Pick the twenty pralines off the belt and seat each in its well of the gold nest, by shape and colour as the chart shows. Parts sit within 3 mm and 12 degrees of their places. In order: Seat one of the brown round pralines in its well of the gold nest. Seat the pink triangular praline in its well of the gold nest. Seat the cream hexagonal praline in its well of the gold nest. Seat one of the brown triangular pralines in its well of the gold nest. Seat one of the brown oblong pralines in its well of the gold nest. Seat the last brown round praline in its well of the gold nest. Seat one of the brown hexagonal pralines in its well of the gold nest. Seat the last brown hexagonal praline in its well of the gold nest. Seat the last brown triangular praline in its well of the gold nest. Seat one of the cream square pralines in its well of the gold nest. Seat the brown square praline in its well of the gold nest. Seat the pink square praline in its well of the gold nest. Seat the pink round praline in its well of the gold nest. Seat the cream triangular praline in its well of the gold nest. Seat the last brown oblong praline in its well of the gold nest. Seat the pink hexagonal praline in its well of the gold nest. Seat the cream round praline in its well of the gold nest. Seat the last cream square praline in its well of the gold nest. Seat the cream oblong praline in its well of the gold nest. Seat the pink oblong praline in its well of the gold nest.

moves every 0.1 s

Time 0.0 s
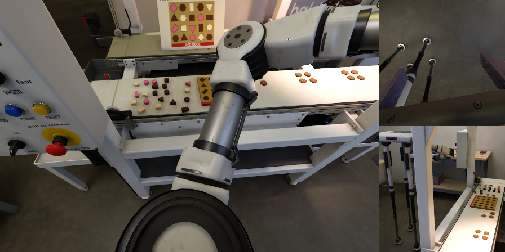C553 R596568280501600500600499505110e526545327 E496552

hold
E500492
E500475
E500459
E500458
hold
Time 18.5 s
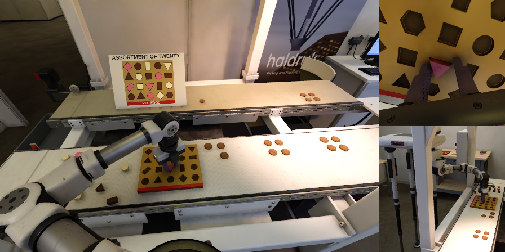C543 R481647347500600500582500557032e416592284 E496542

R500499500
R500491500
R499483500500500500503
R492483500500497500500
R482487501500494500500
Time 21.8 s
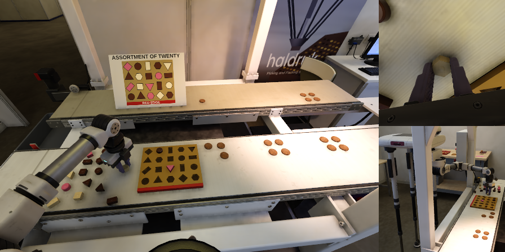C543 R433649348500600500544500590025e409592261 E496542

R500489500e500499500
R501479500500501500500
R507476502500506500500
R515479505500511500500
R527485508500514500500
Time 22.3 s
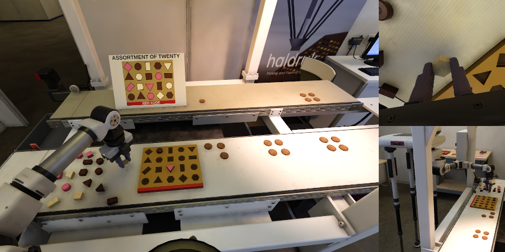C543 R436640349500600500551500586025e409588263 E496542

R536491511500514500500
R544496513500514500500
R547499514500514499500
R544503512500514499500
R538506510500514500500
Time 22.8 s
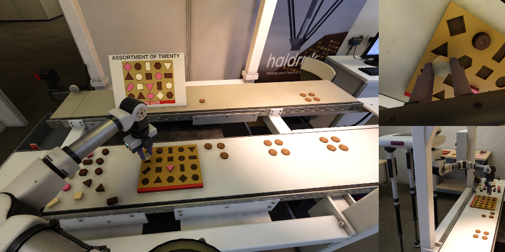C543 R458638355500600500571500570025e413586277 E496542

R528510508500514500500
R519512506500513500500e506508513
R509509503500508500500e504508507
R503503501500503500500
hold
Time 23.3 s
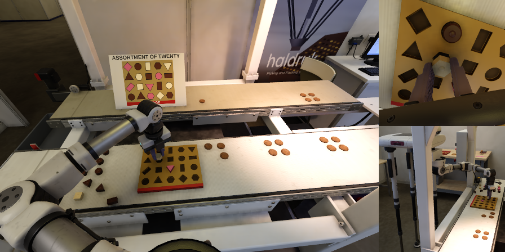C543 R467643358500600500582500557025e416589284 E496542

hold
R500504499
R500508499500501500500
R500512499
R500512500500500500514
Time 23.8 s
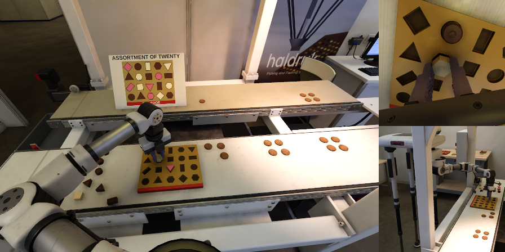C543 R467646357500600500583500556025e416590283 E496542

R500508500500500500506
hold
R500500500
R500498500
R500491500
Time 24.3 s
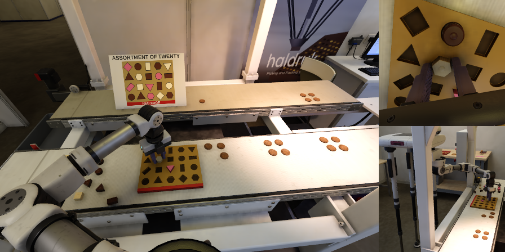C543 R467648357500600500583500556031e416591283 E496542

R499483500500500500505
R493483496
R485488491
R474493484
R466495479
